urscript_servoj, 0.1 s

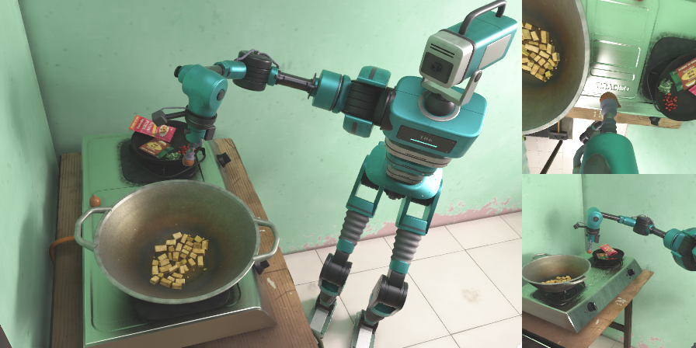R joints 144 76 -100 72 -98 98 21, 447 -498 1021, 14 -16 -98, -47 -88 8, 0. Torso joints 385. Camera 1133 -103 1633, -74 -23 -63, -38 92 11
servoj([2.5097, 1.3319, -1.7453, 1.2603, -1.7026, 1.7172, 0.3680])
rq_move(255)
set_torso([0.385])

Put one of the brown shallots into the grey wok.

servoj([2.5215, 1.1857, -1.7735, 1.1282, -1.6370, 1.6921, 0.3107])
